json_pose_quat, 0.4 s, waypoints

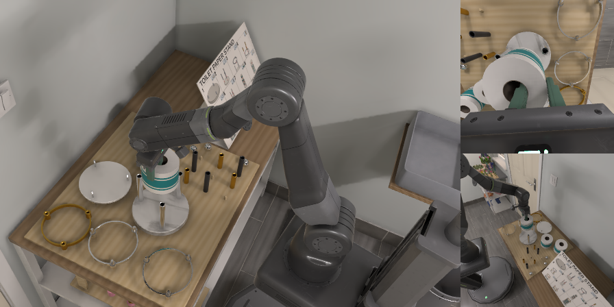R 549 87 1014, 1 0 -100, -17 99 0, 31. Base. Camera 39 702 2066, 27 -58 -76, -83 -54 11
{"arm": {"position": [0.549, 0.087, 1.014], "rotation": [0.003, -0.086, 0.996, -0.001], "gripper": 0.031}, "base": [0.000, 0.000, 0.000]}

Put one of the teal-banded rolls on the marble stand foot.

{"arm": {"position": [0.549, 0.086, 0.992], "rotation": [0.004, -0.086, 0.996, -0.002], "gripper": 0.026}}
